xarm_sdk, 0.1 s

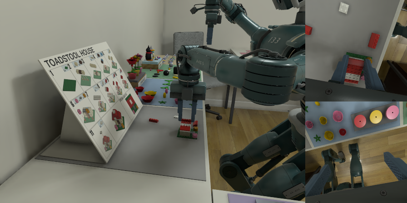R 329 -208 257, 0 0 -100, 0 -100 0, 110. L 393 222 44, -1 0 -100, -100 2 1, 31. Base. Camera 367 942 363, 18 -92 -35, -98 -20 1
right.set_servo_cartesian([329.4, -207.9, 257.5, -180.0, 0.0, 0.0])
right.set_gripper_position(850)
left.set_servo_cartesian([392.8, 221.9, 44.4, 179.2, -0.2, -91.1])
left.set_gripper_position(239)
base.move(0.0, 0.0, 0.0)

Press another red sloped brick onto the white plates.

right.set_servo_cartesian([329.3, -207.9, 257.5, -180.0, 0.0, 0.0])
left.set_servo_cartesian([393.0, 223.5, 40.8, 179.4, -0.1, -91.2])
left.set_gripper_position(7)
base.move(0.1, 0.1, 0.0)
